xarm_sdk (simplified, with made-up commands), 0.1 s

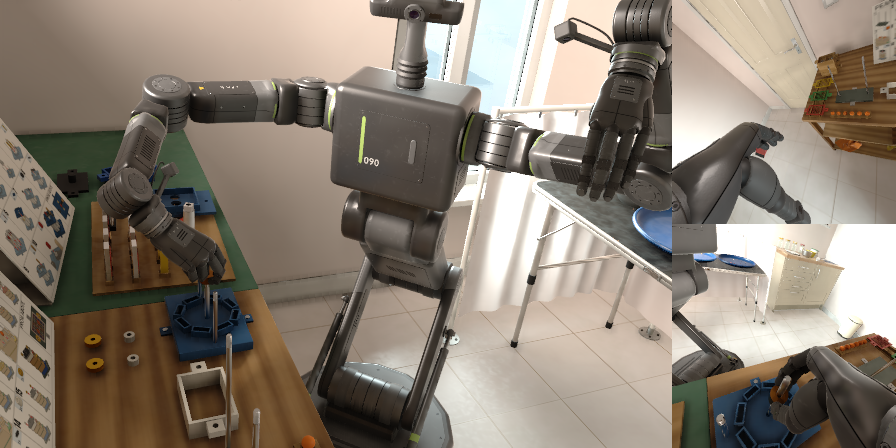R 461 -216 127, -36 3 -93, 0 100 3, 19, tips 14 27 124, 24 61 124, 7 61 126, -10 43 56, -22 42 51. L 421 396 477, 0 0 -100, -100 0 0, 96, tips 15 12 123, 21 -106 124, 4 -106 125, -13 -107 122, -28 -104 102. Base. Camera 1345 381 816, -82 -32 -47, -40 91 8
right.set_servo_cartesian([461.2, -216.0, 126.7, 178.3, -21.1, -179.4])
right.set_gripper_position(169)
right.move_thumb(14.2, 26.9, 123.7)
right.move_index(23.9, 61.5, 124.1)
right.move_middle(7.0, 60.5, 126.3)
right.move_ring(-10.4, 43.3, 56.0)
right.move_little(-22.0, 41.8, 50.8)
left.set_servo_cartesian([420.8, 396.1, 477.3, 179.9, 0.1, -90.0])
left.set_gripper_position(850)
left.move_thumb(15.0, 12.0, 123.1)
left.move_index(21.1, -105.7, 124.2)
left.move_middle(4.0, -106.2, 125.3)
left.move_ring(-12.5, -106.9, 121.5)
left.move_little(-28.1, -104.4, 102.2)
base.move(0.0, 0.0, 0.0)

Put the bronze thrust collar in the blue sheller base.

right.set_servo_cartesian([460.8, -215.5, 90.8, 178.3, -21.0, -179.5])
right.set_gripper_position(41)
right.move_thumb(16.0, 45.8, 117.8)
right.move_index(22.2, 53.8, 121.3)
right.move_middle(5.5, 48.8, 121.0)
right.move_ring(-10.2, 43.3, 55.8)
right.move_little(-21.5, 41.5, 51.1)
left.set_servo_cartesian([420.4, 396.2, 477.1, 179.9, 0.0, -90.0])
base.move(0.1, 0.0, 0.0)
